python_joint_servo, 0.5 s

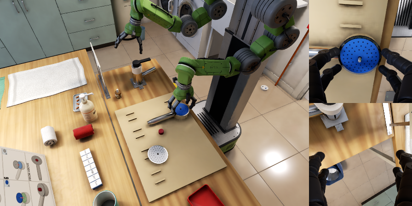R joints 15 -25 72 78 51 -135 58, 495 -306 166, 31 -8 -95, 87 -36 32, 126, tips 18 -74 147, 18 74 147, -18 74 147, -18 -74 147. L joints -8 -40 79 67 49 -133 55, 408 153 56, 0 0 -100, -100 3 0, 75, tips 19 46 146, 18 -46 147, -18 -46 146, -18 45 147. Torso joints 691. Camera 808 674 825, -29 -60 -75, -89 45 -2
right.servo_j([0.257, -0.436, 1.258, 1.367, 0.884, -2.364, 1.014])
right.gripper.move(0.126)
right.move_thumb(0.018, -0.074, 0.147)
right.move_index(0.018, 0.074, 0.147)
right.move_middle(-0.018, 0.074, 0.147)
right.move_ring(-0.018, -0.074, 0.147)
left.servo_j([-0.134, -0.701, 1.377, 1.167, 0.861, -2.327, 0.961])
left.gripper.move(0.075)
left.move_thumb(0.019, 0.046, 0.146)
left.move_index(0.018, -0.046, 0.147)
left.move_middle(-0.018, -0.046, 0.146)
left.move_ring(-0.018, 0.045, 0.147)
torso.move(0.691)

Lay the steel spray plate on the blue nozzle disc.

right.servo_j([0.256, -0.436, 1.260, 1.365, 0.885, -2.366, 1.016])
left.servo_j([-0.099, -0.701, 1.441, 1.180, 0.870, -2.364, 0.978])
left.move_thumb(0.019, 0.045, 0.146)
